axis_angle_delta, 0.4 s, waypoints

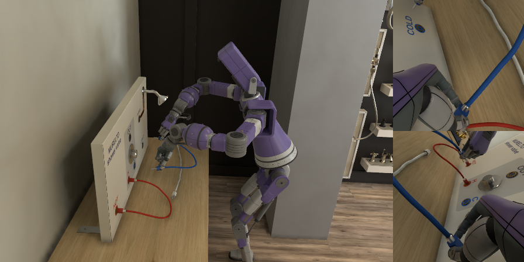R 564 16 1008, 48 1 -88, 17 98 11, 5, tips 15 33 124, 17 62 125, 7 45 63, -10 43 56. L 527 356 1010, 30 48 -82, -41 85 34, 5, tips 15 -32 124, 16 -60 125, 6 -45 62, -10 -42 56. Base. Camera 322 1800 1875, 2 -91 -42, -100 -4 3

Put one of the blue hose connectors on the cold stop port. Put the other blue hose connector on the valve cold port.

right position: 2.0 -0.7 -3.7; rotation: 0.63 0.16 0.76 12.1; gripper: 0.0; thumb: 0.5 3.5 -1.8; index: 0.6 -3.4 -1.8; middle: 0.0 0.0 0.0; ring: 0.0 0.0 0.0
left position: 4.5 -7.8 -4.0; rotation: 0.19 0.26 -0.95 17.3; gripper: 0.0; thumb: 0.4 -3.6 -1.8; index: 0.7 3.4 -1.9; middle: 0.0 0.0 0.0; ring: 0.0 0.0 0.0
base: 0.0 0.0 0.0
